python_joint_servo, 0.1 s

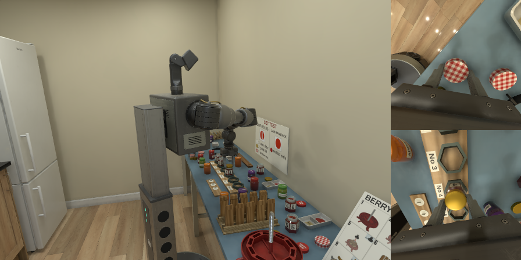R joints 80 -17 -108 70 -73 -3 -80, 446 95 96, 0 -1 -100, 98 -21 0, 49. L joints 76 61 -124 63 -44 13 21, 440 634 17, 0 0 -100, 98 19 0, 54. Torso joints 818. Base. Camera -447 -1095 692, 46 86 -22, 87 -49 -5
right.servo_j([1.401, -0.296, -1.893, 1.216, -1.269, -0.055, -1.402])
right.gripper.move(0.049)
left.servo_j([1.322, 1.061, -2.172, 1.096, -0.769, 0.226, 0.363])
left.gripper.move(0.054)
torso.move(0.818)
base.move(0.000, 0.000, 0.000)

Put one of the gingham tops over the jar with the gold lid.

right.servo_j([1.366, -0.285, -1.845, 1.200, -1.301, -0.104, -0.945])
right.gripper.move(0.036)
left.servo_j([1.324, 1.058, -2.173, 1.091, -0.772, 0.230, 0.361])
left.gripper.move(0.048)
torso.move(0.817)
